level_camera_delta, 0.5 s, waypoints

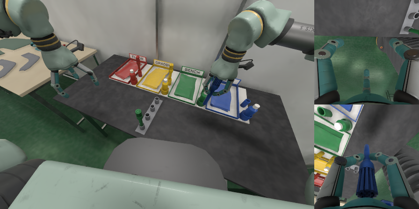R 239 326 328, 0 100 0, -39 0 -92, 13, tips 0 -15 146, 14 8 146, -11 6 147. L -325 295 338, 0 100 1, 99 0 12, 117, tips 0 67 147, 58 -33 147, -58 -33 147. Base. Head 8 52. Camera 1385, 0 79 61, 100 0 0

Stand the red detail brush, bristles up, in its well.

R686531547500500500488t501509496i490493495m510494495 L501499500500500500501t500500500i500500500m500500500 B500500500
